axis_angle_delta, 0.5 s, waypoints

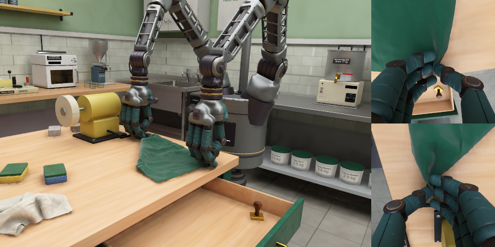R 639 -195 911, 3 0 -100, 100 0 3, 0, tips 0 -16 232, 37 2 233, 0 12 237, -37 2 233. L 685 249 909, 0 0 -100, -98 17 0, 0, tips 0 16 231, 37 -5 233, 0 -12 234, -37 -1 233. Camera 1577 843 1308, -76 -60 -24, -63 78 4

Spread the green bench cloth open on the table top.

right position: 2.5 0.0 8.2; rotation: 0.04 -0.99 0.13 0.1; gripper: 0.0; thumb: 0.0 1.0 -0.4; index: 0.0 0.0 0.0; middle: 0.0 -0.9 -0.3; ring: 0.0 0.0 0.0
left position: 2.3 0.0 8.2; rotation: 0.45 -0.88 0.18 0.1; thumb: 0.0 -0.6 -0.3; index: 0.0 0.0 0.0; middle: 0.0 0.4 -0.1; ring: 0.0 0.0 0.0
